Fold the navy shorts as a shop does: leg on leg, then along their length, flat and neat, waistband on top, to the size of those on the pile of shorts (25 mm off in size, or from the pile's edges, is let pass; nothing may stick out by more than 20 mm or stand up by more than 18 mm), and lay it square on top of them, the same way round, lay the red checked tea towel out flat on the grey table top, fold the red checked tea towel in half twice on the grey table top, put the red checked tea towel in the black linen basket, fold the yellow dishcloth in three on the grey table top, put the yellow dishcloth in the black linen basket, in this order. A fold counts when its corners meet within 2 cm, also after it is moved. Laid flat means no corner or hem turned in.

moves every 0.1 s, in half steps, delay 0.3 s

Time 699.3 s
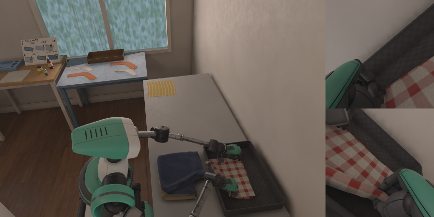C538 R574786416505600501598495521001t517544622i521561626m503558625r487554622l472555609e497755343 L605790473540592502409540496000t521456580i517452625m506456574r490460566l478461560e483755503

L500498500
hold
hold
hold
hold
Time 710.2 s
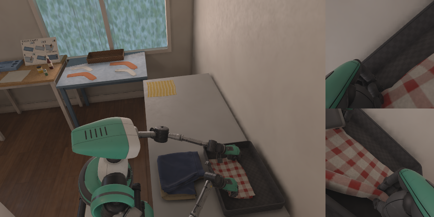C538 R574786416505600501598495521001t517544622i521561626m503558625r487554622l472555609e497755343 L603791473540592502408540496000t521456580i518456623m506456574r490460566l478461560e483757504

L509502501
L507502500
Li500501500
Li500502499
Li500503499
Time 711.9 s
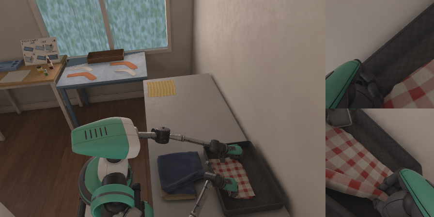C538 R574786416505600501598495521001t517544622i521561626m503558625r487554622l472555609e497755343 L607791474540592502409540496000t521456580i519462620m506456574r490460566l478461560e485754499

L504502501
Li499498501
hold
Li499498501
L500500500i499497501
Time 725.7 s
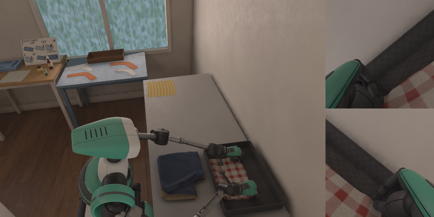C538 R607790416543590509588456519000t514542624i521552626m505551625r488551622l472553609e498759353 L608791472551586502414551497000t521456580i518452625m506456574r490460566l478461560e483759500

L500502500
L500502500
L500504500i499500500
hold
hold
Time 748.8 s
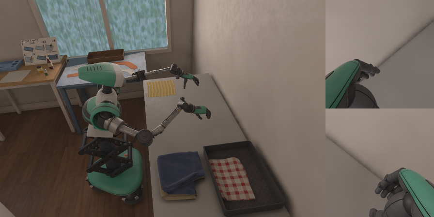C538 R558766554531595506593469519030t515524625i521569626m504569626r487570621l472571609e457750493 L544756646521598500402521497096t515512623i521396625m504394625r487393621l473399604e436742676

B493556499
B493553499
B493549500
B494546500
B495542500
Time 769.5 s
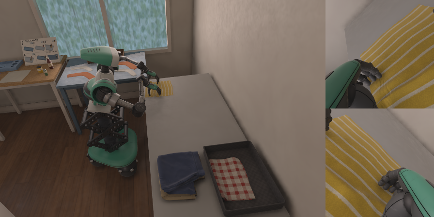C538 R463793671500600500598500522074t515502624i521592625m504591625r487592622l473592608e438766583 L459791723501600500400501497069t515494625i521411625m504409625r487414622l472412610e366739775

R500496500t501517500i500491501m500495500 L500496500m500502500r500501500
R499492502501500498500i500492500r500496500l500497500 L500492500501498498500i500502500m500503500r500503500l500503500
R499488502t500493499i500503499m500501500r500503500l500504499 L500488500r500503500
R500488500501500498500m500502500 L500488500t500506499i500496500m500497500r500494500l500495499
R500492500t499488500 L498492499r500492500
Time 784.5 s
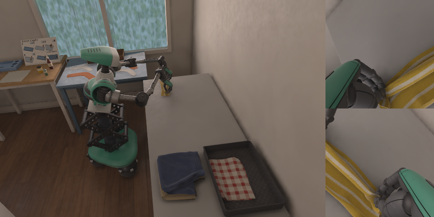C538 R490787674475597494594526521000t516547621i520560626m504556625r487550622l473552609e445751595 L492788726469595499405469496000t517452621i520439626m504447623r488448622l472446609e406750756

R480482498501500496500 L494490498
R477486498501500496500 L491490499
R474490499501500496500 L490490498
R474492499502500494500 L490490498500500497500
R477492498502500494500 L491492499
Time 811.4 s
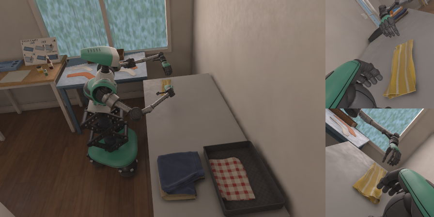C538 R492783655495591542489458590056t515511624i521582625m504582625r487582621l472584610e434765566 L493781741516591461467542584056t515489624i521418625m504418625r487417622l472415610e403753758

B499500500
B492500500
B478500500
B463500500
B451500500
B443500500
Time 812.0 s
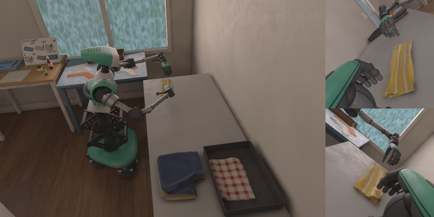C538 R489784654494591542489458590056t514511624i521582625m504582625r487582621l472584610e430765566 L491782741515591460467542584056t515489624i521418625m504418625r487417622l472415610e399753758

B441500500
B444500500
B452500500
B464500500
B478500500
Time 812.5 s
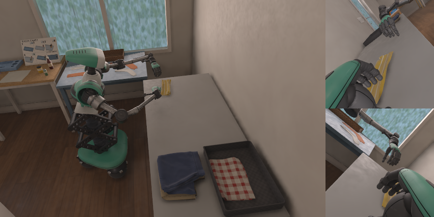C538 R459783651495591542488458590056t515511624i521582625m504582625r487582621l472584610e401765562 L460781737516591461467543584056t515489624i521418625m504418625r487417622l472415610e370753755

hold
hold
L504504501
hold
hold
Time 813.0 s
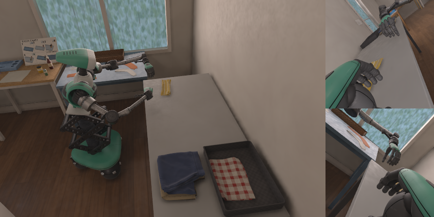C538 R448783649495591542488458590056t515511624i521582625m504582625r487582621l472584610e391765561 L450781736516590461467543584056t515489624i521418625m504418625r487417622l472415610e359753753

hold
hold
hold
hold
hold
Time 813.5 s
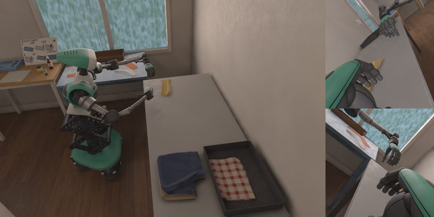C538 R449783649495591542489458590056t515511624i521582625m504582625r487582621l472584610e391765561 L450781736516591461467543584056t515489624i521418625m504418625r487417622l472415610e359753753

R505494503497506500500 L504494498502496501500
R511488508497514500500 L512492496503490502500
R516484512494522501500 L518488495505486503500
R521482515493526503500 L522486493507482505500
R525480517493530503500 L525484493507478505500
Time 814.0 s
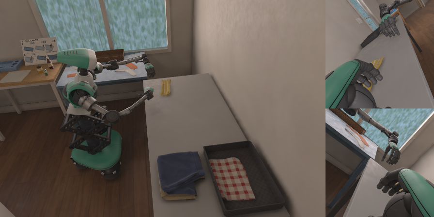C538 R450782650496591541491459591056t515511624i521582625m504582625r487582621l472584610e391764561 L451781736516591461465542584056t515489624i521418625m504418625r487417622l472415610e359753753

R523480519492530501500 L526486491508478503500
R522484518492530501500 L526486491508480503500
R522484518493530503500 L523488492507480505500
R522488518493530503500 L523490492508478506500
R523488519492530501500 L523492492508478506500
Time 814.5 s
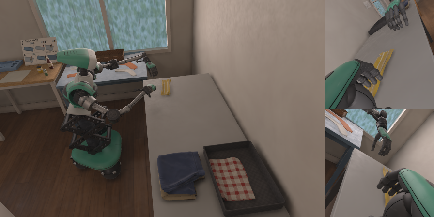C538 R456778654503594534516466593056t515511624i521582625m504582625r487582621l472584610e393761561 L457777735518594470449535579056t515489624i521418625m504418625r487417622l472415610e359752754

R521492519492530501500 L522492493508480503500
R521492519492530501500 L520494492508480503500
R521494519492530501500 L520496492507478505500
R519496518490530503500 L520494492507478505500
R519496518492530504500e515478523 L519496491507480505500
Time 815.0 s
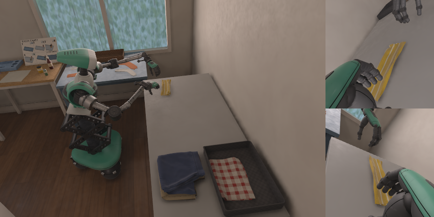C538 R462776658510596525542473587056t515511624i521582625m504582625r487582621l472584610e396756563 L464776733518596480433527570056t515489624i521418625m504418625r487417622l472415610e360750754

R519498518494530505500 L519498491507478505500
R519502518495530507500 L517502493505478506500
R519504518495532507500 L519500494503478507500e511486495
R518504520497530505500 L519504494503476507500
R518506520497530505500 L517504493503476507500
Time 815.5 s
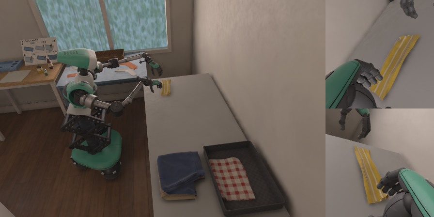C538 R468775663512598515565481574056t515511624i521582625m504582625r487582621l472584610e399752570 L469775731516598489419519556056t515489624i521418625m504418625r487417622l472415610e362749754

R519508518497530508500 L516506492503476507500
R519508518497530508500 L517508493504476508500
R518512520495530507500 L517510493505478506500
R516514519495530507500 L516512492504478505500
R516516519495530507500 L515514493503476507500
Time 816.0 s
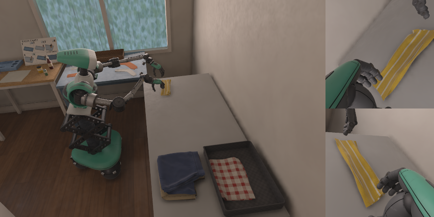C538 R473777668509599509584488553056t515511624i521582625m504582625r487582621l472584610e402749580 L474777730510599493408512537056t515489624i521418625m504418625r487417622l472415610e365746752

R516518519495530507500 L515514493504476508500
R516520519495530507500 L513514492504478508500
R516520519497530508500 L512516494503478507500
R513516516498524506500e495480553 L511514495502482504500
R507512510498518503500e493480537 L508510496503486502500
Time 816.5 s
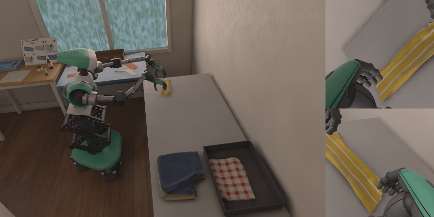C538 R478782673503600502597497525056t515511624i521582625m504582625r487582621l472584610e402746598 L478781728503600499401503515056t515489624i521418625m504418625r487417622l472415610e371745746

R504504505e496488519
hold
hold
L500500500
hold
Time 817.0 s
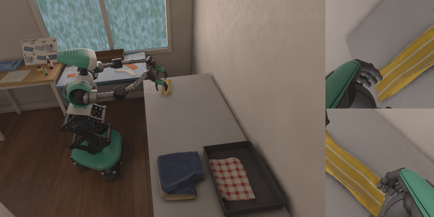C538 R479785676500600500599500511056t515511624i521582625m504582625r487582621l472584610e401742606 L480783727501600500400501505056t515489624i521418625m504418625r487417622l472415610e373745744

R498504499 L498504499
R498508499500502500500e501498498 L497508500499500502500
R500516500e501496498 L499514502
R500518500e501498498 L502518501
R500520500e500500497 L502520501
R500518500 L500518500
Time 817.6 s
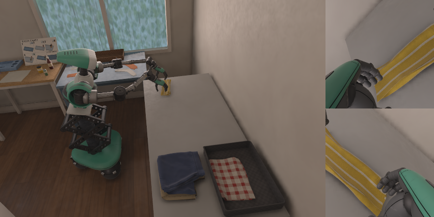C538 R479786676500600500599500511056t515511624i521582625m504582625r487582621l472584610e401742606 L480785727500600500400500505056t515489624i521418625m504418625r487417622l472415610e373745744

R500516500 L497516500
R499512502e500496500 L497512500
L500506500
hold
R498500499
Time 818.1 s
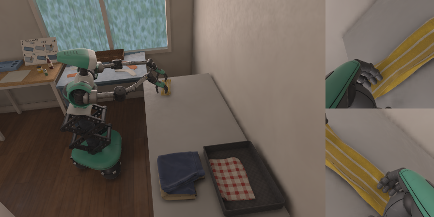C538 R479791676500600500599500510056t515511624i521582625m504582625r487582621l472584610e401743606 L480790727500600500400500505056t515489624i521418625m504418625r487417622l472415610e373747743

hold
hold
R499500502
R499502502 L500500500
L500502500
R498502499 L498504499
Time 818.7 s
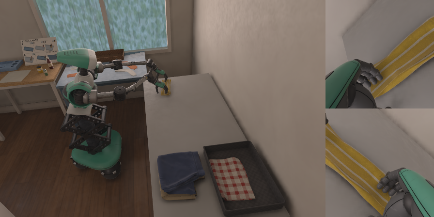C538 R479792676500600500599500510056t515511624i521582625m504582625r487582621l472584610e401742606 L480790727500600500400500505056t515489624i521418625m504418625r487417622l472415610e372747743

R498502499
R500502500 L499502502
R500502500 L500504500
R500502500
hold
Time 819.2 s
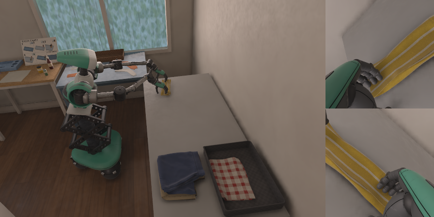C538 R479793676500600500599500511056t515511624i521582625m504582625r487582621l472584610e401742606 L480791727500600500400500505056t515489624i521418625m504418625r487417622l472415610e372748743

hold
L499504502500500503500
R500500500499500502500 L499502502501500506500
R502500501499500504500 L500502500500500507500
R502500501500500507500 L500502500500500507500
R503500500500500507500 L500502500501500508500
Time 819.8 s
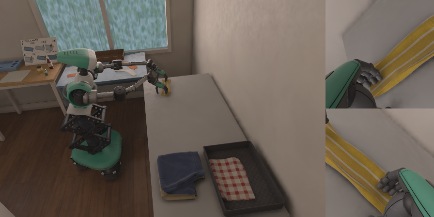C538 R479793676500600500599500511056t515511624i521582625m504582625r487582621l472584610e401742606 L480791727500600500400500505056t515489624i521418625m504418625r487417622l472415610e373747743

R500502500
R500504500499500502500 Li500500501m501500501
R496504499 L494504501
R491504499 L488504499499498502500
R490504498500498500500 L484506498i499500500
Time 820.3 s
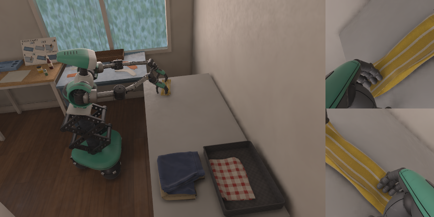C538 R479793676495600500599505511056t515511624i521582625m504582625r487582621l472584610e400741609 L480791727495600500400495505056t515489624i521418625m504418625r487417622l472415610e375746741

R486504495 L480506498500498503500
R483504496500498503500 L477506498500498503500m500501500
R481504496500498503500 L475504497500496503500
R478504497499496502500 L473506496m499501500
R479504495499496502500m501500501 L472506498499498502500
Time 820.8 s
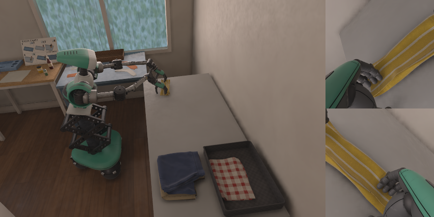C538 R477793675496600499599504512056t515511624i521582625m504583625r487582621l472584610e401743605 L477791727495600500400495504056t515489624i520417626m505417625r487417622l472415610e371747745

R479504495 L472504498499496502500i501501499
R479504495500498503500 L472504498
R481506496499496502500 L475504497
R482506497 L478504497500498503500
R485504497m499498500 L482504497
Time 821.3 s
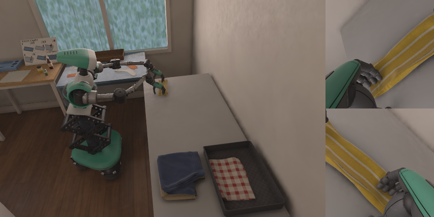C538 R472793674496600499599504514057t515511624i521582625m505583625r487582621l472584610e402744600 L471790726496600500400496501056t515489624i521418625m504418625r487417622l472415610e367748749

R488504496500498503500 L486504500499498502500i500500501
L490504500
Rm500499501 Lm501501501
R498504499
hold
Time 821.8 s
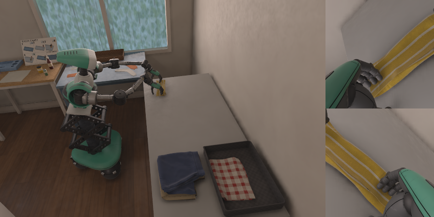C538 R468793674496600499599504516057t515511624i521582625m504583625r487582621l472584610e403745596 L466790725495600500400495499056t515489624i521418625m504418625r487417622l472415610e363749752

hold
R496506499m500499500 L496506499500498503500
R491506499 L488504499i500500499
R485504497 L481504499
R479504495 L477506498
R475504497499498502500 L472504498499498502500m499500500
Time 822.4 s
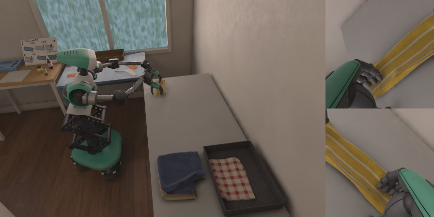C538 R467793674496600499598504517057t515511624i521582625m504582625r487582621l472584610e403745595 L465790725495600500400495498055t515489624i521418626m504418626r487417622l472415610e363749752

R473504496 L468504497i500500501
R472504495 L468504497
R472504495502498501500 L468504497500498503500
R472506495 L468504497
R472504495499498502500 L468504497499498502500
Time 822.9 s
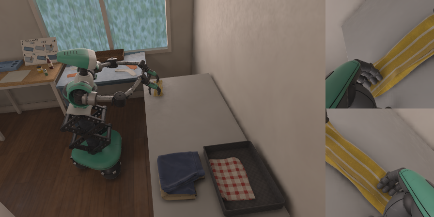C538 R461793673496600499598504518057t515511624i521582625m504582625r487582621l472584610e403746591 L457790724495600500400495498056t515489624i521418626m504418625r487417622l472415610e357749757

R472504495 L468504497
R473506496499498502500 L468504497499498502500i500500499
R473506496 L468504497m501500500
R472504495500498503500 L469504495499498504500
R472504495 L471504496
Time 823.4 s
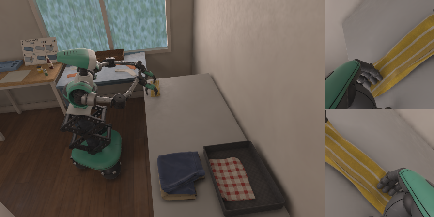C538 R455793672496600499598504519057t515511624i521582625m504582625r487582621l472584610e403748587 L450790723496600500400496496056t515489624i521418626m504418625r487417622l472415610e352748760

R473506496 L471504496499498502500
R476506495499498502500 L472504498
R478506497 L474504499
R481504496 L480504498500498503500i500500501m499501501
R485504497 L484504498
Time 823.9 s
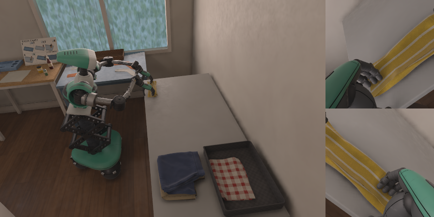C538 R447792671496600499598504521057t515511624i521582625m504582625r487582621l472584610e402749583 L442790722495600500400495494056t515489624i521418625m505417625r487417622l472415610e345747763

R491504499m501500500 L490504500
hold
hold
L498504499
Rm499500500
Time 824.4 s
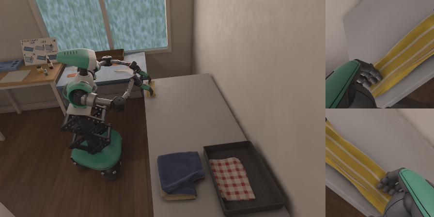C538 R444792670496600499598504521057t515511624i521582625m504582625r487582621l472584610e402749582 L438790722495600500400495494056t515489624i521418626m504417625r487417622l472415610e343747764

R496506499500500497500 L496506499500498497500i500500499
R494508498501500491500 L493508500499498492500m500502500
R491506499504500488500m500500501 L491506499501500488500
R490506498504500488500 L491506499501500488500
R490506498502500487500 L491506499499500487500i500500501
R491508499502500487500 L493506500499500487500
R491508499504500488500 L491504499500500486500m501500500
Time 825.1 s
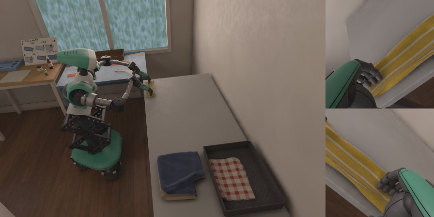C538 R444793670502600500598498521057t515511624i521582625m504583625r487582621l472584610e402750580 L437791721501600500400501493055t515489624i521418625m504418625r487417622l472415610e340746765

R492506497504500488500m500498500 L491504499500500486500
R492506497502500487500 L493504500500500486500
R491506499502500487500 L493506500499500487500
R491506499502500487500 L493504500499500487500
R491506499502500487500 L493504500500500486500
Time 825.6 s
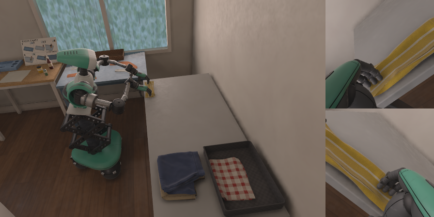C538 R442794670515599503596484521057t515511624i521582625m504583626r487582621l472584610e400753577 L436792721515599501401515493056t515489624i521418626m504418625r487417622l472415610e333745768

R494504498504500488500 L494504498502500487500
R494504498504500488500 L494506498502500487500
R494506498502500487500 L494508498500500486500m499500500
R491506499503500485500 L493508500500500486500
R493504500505500486500m500499499 L493510500500500486500
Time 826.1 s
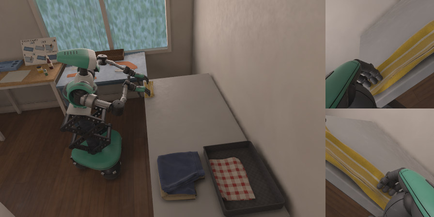C538 R441795669526596506594473521057t515511624i521582625m504583626r487582621l472584610e400754575 L435793721526596502404526493056t515489624i521418626m505418625r487417622l472415610e329744769

R494504498502500487500 L493510500499500487500
R494504498502500487500 L493508500499500487500
R493504500502500487500 L494506498501500488500
R494504501501500491500m500501500 L496504499501500491500
Rm500501501 Li500501499m500502500
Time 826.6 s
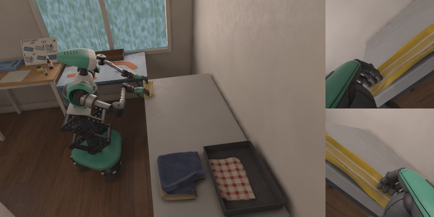C538 R439796669540591509589459520056t515511624i521582625m504581625r487582621l472584610e398757574 L434795721540592503409540493057t515489624i521417626m504416625r487417622l472415610e324744769

R500500500
L500502500m501502500
hold
hold
R500502500 L500502500i500500501m500503500
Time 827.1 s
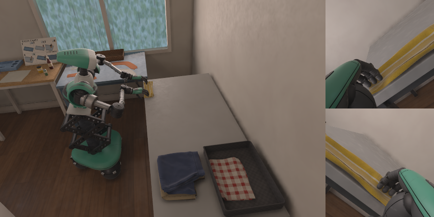C538 R439796669545589509587455519057t515511624i521582625m504582626r487582621l472584610e398758574 L433795721545589503411545494056t515489624i521418625m504417625r487417622l472415610e324744769

R500504500 L500504500
R500504500
R500504500
hold
R500504500502500497500 L500504500500500497500m500504499
R498506499503500492500 L497506500500500493500i500500499
R497506500501500491500 L496508499501500491500
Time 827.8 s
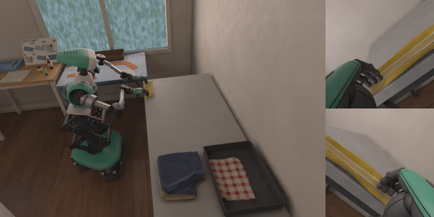C538 R439797669545589510587454519057t515511624i521582625m504583625r487582621l472584610e398759574 L433795721545589503411546494056t515489624i521418626m504417625r487417622l472415610e324744769

R497506500501500491500m500499499 L496506499500500490500m500503500
R496506499502500490500 L496506499500500490500
R496504499502500490500 L496504499500500490500
R496504499502500490500 L496504499500500490500i500500501
R497504500502500490500m500498500 L496504499500500490500
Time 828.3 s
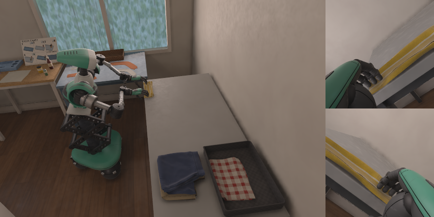C538 R438797669551585511583447518057t515511624i521582625m504583625r487582621l472584610e397760574 L433796721552585504415552494056t515489624i521418625m504418625r487417622l472415610e323744769

R498504499502500490500 L496506499500500490500
R498504499502500490500 L497504498500500490500m500502500
R496504499502500490500m500499501 L497504498500500490500
R496504499501500491500 L496504499501500488500
R497504500501500491500 L497504500501500488500
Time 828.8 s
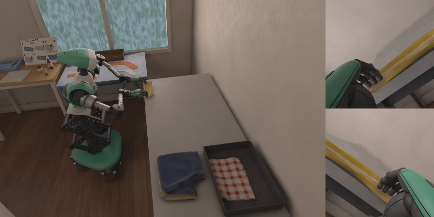C538 R438798669560579513577439517057t515511624i521583625m504582625r487582621l472584610e396762573 L432796721560580504421560494056t515489624i521417626m504418625r487417622l472415610e321745769

R497504500502500490500 L498506499500500490500
R497504500502500490500 L498504499500500490500m500501500
R498504499502500490500m501498500 L496504499501500488500
R498504499502500490500 L496504499501500488500
R498504499502500490500 L497504500500500490500m500501500
